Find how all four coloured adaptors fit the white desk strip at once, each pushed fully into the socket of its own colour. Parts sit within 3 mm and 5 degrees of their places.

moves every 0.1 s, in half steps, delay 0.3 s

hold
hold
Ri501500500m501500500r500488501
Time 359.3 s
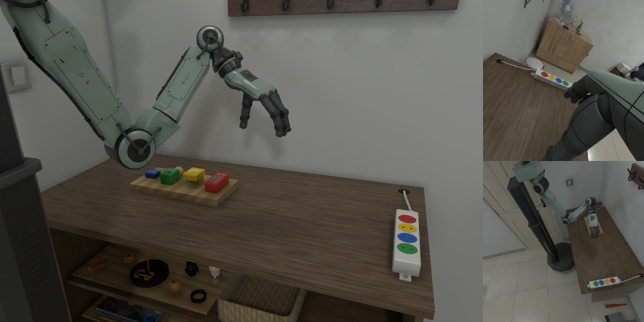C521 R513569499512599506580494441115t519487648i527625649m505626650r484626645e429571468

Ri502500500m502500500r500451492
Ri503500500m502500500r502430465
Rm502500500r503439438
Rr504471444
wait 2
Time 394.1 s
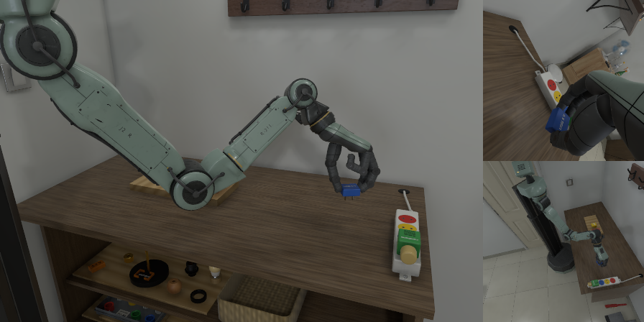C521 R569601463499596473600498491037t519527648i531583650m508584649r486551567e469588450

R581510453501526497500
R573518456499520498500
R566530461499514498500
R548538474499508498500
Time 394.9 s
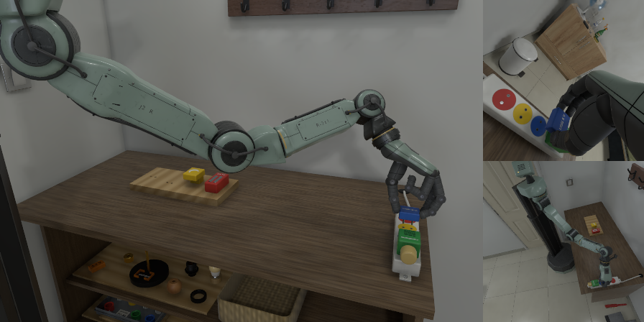C521 R597610446490596475591498458037t519527648i531583650m508584649r486551567e491566448

hold
hold
R500508500502498499500
R497522499
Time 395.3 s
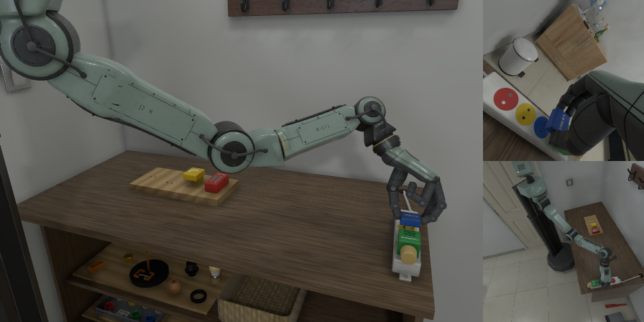C521 R597612446491596475591498459037t519527648i531583650m508584649r486551567e490567448

R497526497502498499500
R499520498
R500514500
R500512500
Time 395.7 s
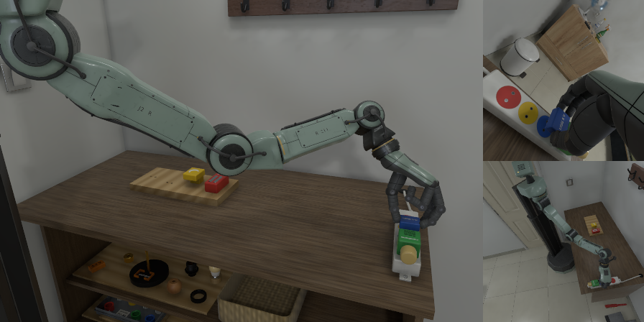C521 R597616446492597476592498460037t519527648i531583650m508584649r486551567e489569447

R500512500
R500510500
R500508500t506543484i497475492
hold
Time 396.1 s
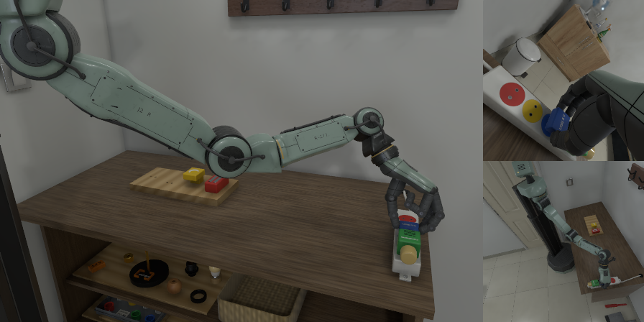C521 R597619446492597476592498460037t519527648i531583650m508584649r486551567e489569447

hold
R500506500
R500512500
R500518500
R500522500
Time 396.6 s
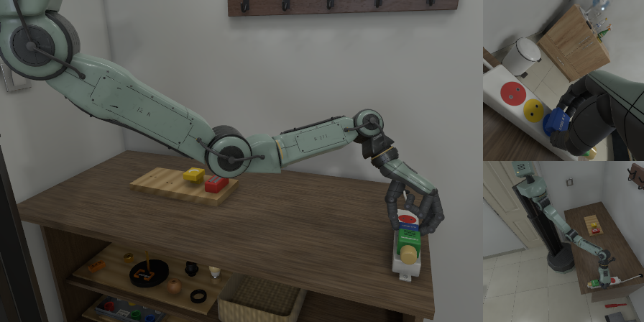C521 R597619446492597476592498460037t519527648i531583650m508584649r486551567e489569447

R500524500500500500500
R500528500
R501532502
R500534500
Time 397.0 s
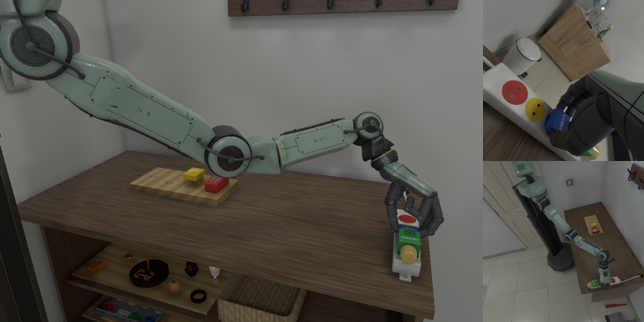C521 R597621446492597476592497460037t519527648i531583650m508583649r486551567e489569447

R498538501t506544484
hold
R498536501
R498526501
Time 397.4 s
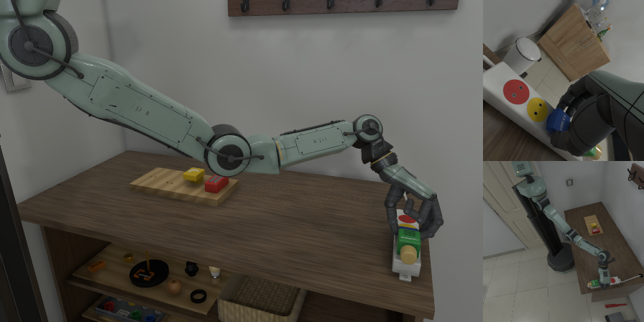C521 R597622446493597476591497460037t518526648i531582650m507583649r486551567e489569447

R498516501
R498506501
R498500501
R498498501
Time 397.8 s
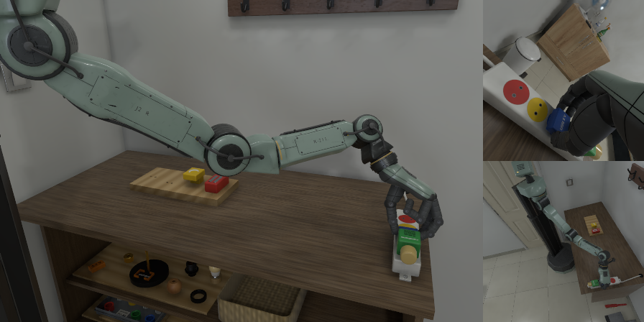C521 R597622446492597476591497459037t518527648i531582650m507583649r486551567e489569447

hold
hold
R499500503t502523495i499488497m500490497
R499502503t499500500i500499500m500499500
